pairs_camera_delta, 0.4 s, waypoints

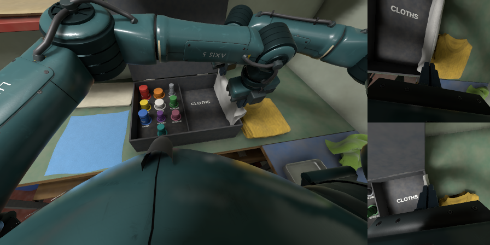R 159 -206 538, 12 20 97, 97 -25 -7, 2. L 189 -63 433, 14 34 93, 97 -23 -6, 2. Base. Head -8 55. Camera 460, 0 -57 -82

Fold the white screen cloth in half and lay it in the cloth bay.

R: position x=-19 y=+9 z=+6 grip=+3 | L: position x=-19 y=+9 z=+6 grip=+3 | base forward=+0 left=+0 turn_left=+0.0 | head pan=-0.1 tilt=-0.1
